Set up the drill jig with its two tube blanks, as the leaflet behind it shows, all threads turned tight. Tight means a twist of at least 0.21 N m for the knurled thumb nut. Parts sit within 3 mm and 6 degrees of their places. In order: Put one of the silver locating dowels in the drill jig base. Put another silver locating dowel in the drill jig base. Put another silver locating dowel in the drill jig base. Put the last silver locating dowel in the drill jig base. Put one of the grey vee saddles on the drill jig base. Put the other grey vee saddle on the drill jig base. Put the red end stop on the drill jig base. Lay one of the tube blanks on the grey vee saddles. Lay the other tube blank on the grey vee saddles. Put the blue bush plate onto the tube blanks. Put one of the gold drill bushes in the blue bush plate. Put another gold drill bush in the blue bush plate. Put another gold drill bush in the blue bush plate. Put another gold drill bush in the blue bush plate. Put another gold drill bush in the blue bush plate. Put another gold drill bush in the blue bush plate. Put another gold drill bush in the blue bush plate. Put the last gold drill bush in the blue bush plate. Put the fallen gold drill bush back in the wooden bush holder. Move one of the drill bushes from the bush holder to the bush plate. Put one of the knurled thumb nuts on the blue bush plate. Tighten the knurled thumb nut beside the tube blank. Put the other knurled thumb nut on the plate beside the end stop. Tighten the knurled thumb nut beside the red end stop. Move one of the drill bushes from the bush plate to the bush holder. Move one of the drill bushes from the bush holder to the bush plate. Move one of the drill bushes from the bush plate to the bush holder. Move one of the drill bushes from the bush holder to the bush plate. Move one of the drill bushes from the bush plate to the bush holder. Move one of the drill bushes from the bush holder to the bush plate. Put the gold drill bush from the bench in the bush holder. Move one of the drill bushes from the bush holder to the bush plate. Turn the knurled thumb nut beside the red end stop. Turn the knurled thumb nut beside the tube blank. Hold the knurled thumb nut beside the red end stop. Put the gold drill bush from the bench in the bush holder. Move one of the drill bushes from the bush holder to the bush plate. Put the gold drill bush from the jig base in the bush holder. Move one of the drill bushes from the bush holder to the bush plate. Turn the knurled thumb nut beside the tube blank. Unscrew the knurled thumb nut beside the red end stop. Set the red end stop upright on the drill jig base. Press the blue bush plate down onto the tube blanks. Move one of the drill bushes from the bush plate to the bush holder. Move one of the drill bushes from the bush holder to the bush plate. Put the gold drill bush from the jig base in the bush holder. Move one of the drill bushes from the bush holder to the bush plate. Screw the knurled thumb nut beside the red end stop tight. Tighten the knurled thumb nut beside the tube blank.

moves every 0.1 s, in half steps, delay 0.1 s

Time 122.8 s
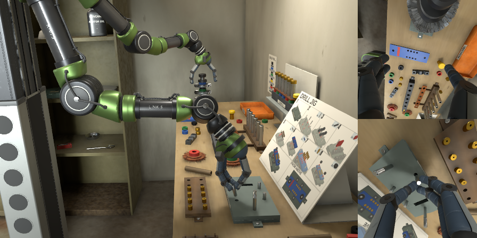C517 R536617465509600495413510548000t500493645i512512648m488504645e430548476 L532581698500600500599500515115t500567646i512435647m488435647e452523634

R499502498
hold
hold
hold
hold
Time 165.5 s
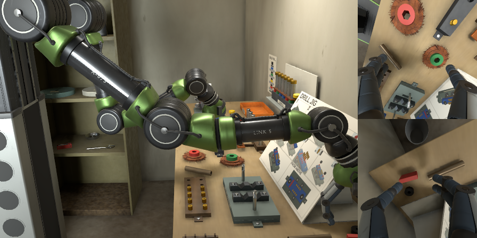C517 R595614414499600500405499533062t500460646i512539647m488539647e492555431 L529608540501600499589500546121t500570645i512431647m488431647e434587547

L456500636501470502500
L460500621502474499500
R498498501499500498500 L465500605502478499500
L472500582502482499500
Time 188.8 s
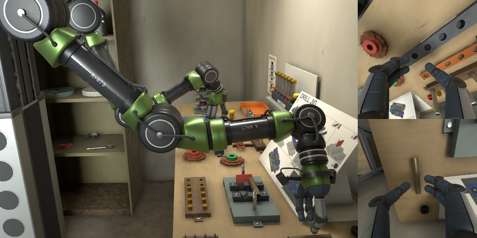C517 R573619421500600502498498600029t500476645i512523647m488522647e486562439 L537608585499600494567505574031t500525645i512476647m488477646e447583556

L476512651503470501500
L476512651503470501500
L476512651502468499500
L476512651502468499500
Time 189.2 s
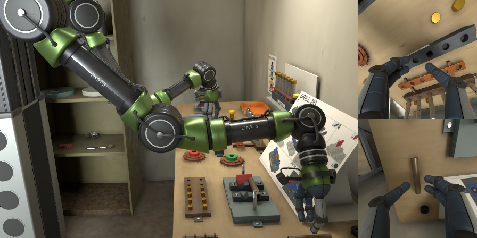C517 R573619421500600502498498600029t500476645i512523647m488522647e486562439 L534610608499600495554505584031t500525645i512476647m488477646e449582563

L476512651504468498500
L476514651504470500500
L478516650504470500500
L478514650503470501500
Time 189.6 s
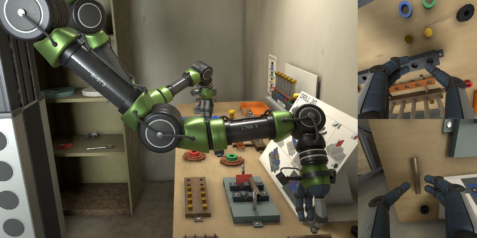C517 R573619421500600502498498600029t500476645i512523647m488522647e486562439 L531613632500600495539504592031t500525645i512476647m488477646e453579572

L478514650503470501500
L476514651503468501500
L475516649503470501500
L477516644503470501500
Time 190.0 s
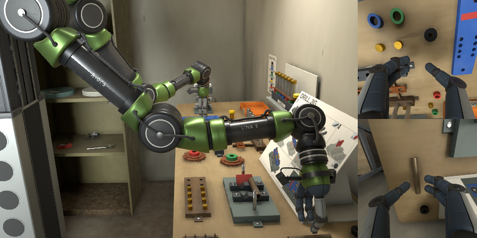C517 R574619421500600502498498600029t500476645i512523647m488522647e486562439 L528616655500600496523504597031t500525645i512476647m488477646e458573583

L477516639503472501500
L479516625503474501500
L481514606504478500500
L486512582504482500500
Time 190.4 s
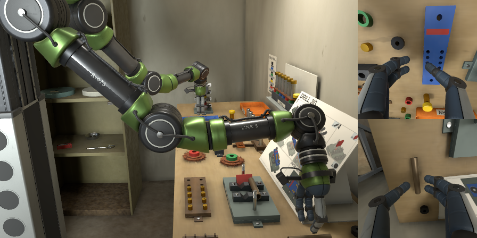C517 R573619421500600502498498600029t500476645i512523647m488522647e486562439 L526619676500600496509504600031t500525645i512476647m488477646e463563597

L488508559502486499500
L492504535
hold
hold
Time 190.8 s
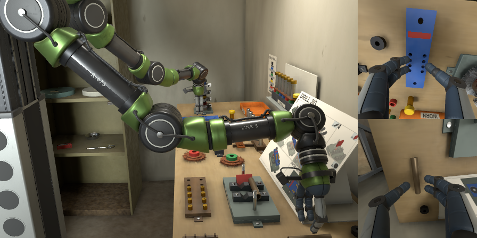C517 R573619421500600502498498600029t500476645i512523647m488522647e486562439 L524620686500600497501503600031t500525645i512476647m488477646e466554605

hold
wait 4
R498498496 L497496495
hold
hold
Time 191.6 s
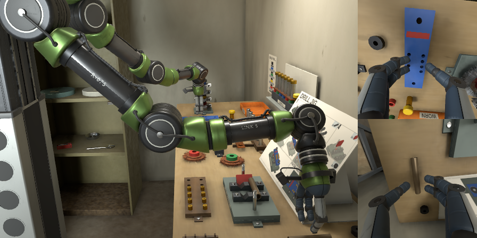C517 R574619421500600502498498600029t500476645i512523647m488522647e486562439 L524621686500600497501503600031t500525645i512476647m488477646e467553606

R498500496 L497496495
hold
L498496496
hold
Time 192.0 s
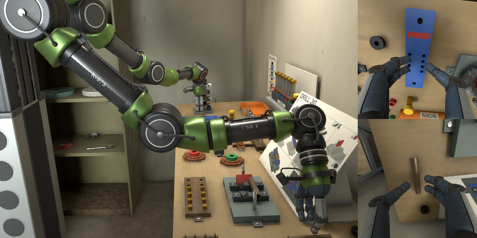C517 R574619420500600502498498600029t500476645i512523647m488522647e486562439 L524620686500600497501503600031t500525645i512476647m488477646e467553605

Lt500503500i500498500m500497500
R496510497 Lt500511500i500489500m500489500
R498526496502500499500 Lt500519500i500481500m500481500
R498542496 Lt500517500i500482500m500482500
R499550498 Lt500511500
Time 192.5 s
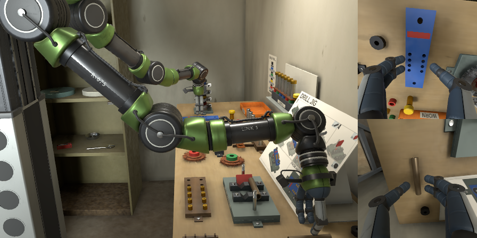C517 R574621420500600502498498600029t500476645i512523647m488522647e487562439 L524620686500600497501503600058t500538646i512463647m488463647e467553605

R499546498
R497538499
R497524499
hold
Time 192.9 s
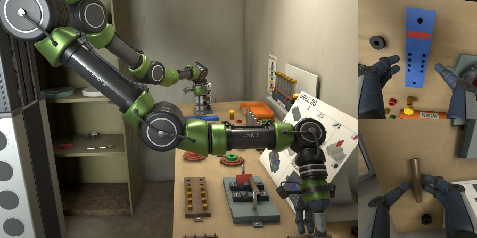C517 R574628420500600503498497600029t500476645i512523647m488522647e487561438 L524620686500600497501503600073t500546646i512456647m488456647e467553605

hold
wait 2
Rt500504500i500494500m500495500
hold
Rt500504501i500494500m500495500
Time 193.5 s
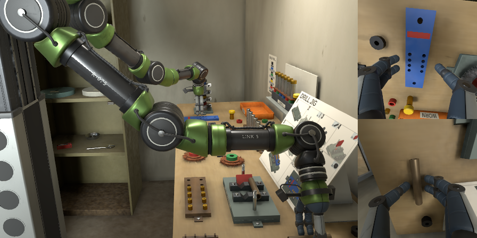C517 R574629420500600503498497600027t500477645i512521647m488521647e487561438 L524620686500600497501503600073t500546646i512456647m488455647e467553605

Rt500504501i500494500m500495500
Rt500505500i500494500m500495500
Rt500506500i500494500m500495500
Rt500502499i500498499m500499499
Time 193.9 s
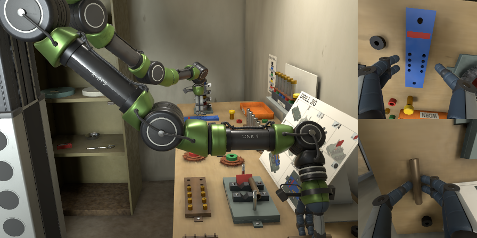C517 R574629420500600503498497600016t500482646i512515647m488515647e487561438 L524620686500600497501503600073t500546646i512456647m488455647e467553605

Rt500505498i500496498m500497499
Rt500508497i500494497m500495498
Rt500509497m500494498
R497490499500496500500i500493498
R496466500500488500500
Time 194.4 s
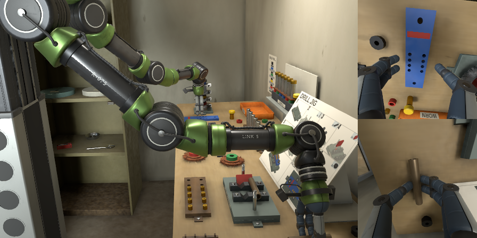C517 R574629420500600503498497600014t500483646i512514647m488514647e487561438 L524620686500600497501503600073t500546646i512456647m488455647e467553605

R490436511500472500500
R477406531500448500500
R458394557500428500500
R442398583500414500500
